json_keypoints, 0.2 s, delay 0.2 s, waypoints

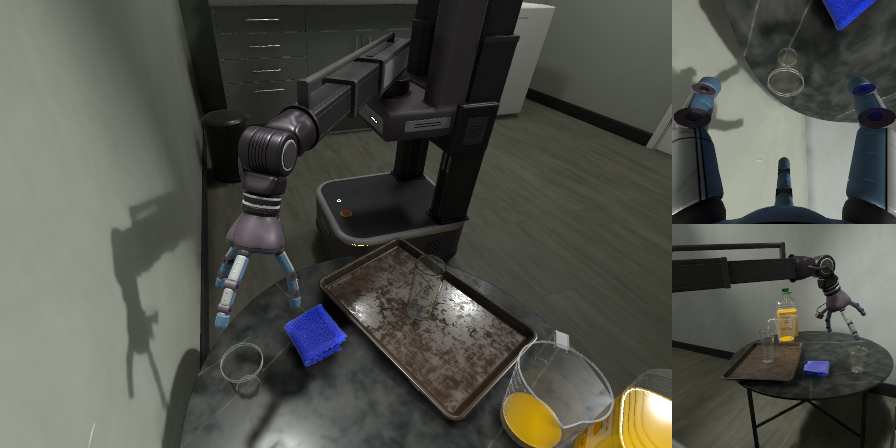R 612 709 599, 29 37 -88, -51 84 18, 142, tips 0 -82 147, 71 41 146, -71 41 147. Camera 589 1114 1042, -24 -76 -60, -96 30 1
{"arm": {"points": [577.3, 665.1, 705.3, 653.8, 641.3, 584.7, 570.5, 777.3, 614.0], "thumb": [0.0, -82.4, 146.5], "index": [70.9, 41.2, 146.5], "middle": [-71.0, 41.2, 146.8]}}

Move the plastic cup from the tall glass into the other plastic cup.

{"done": true}
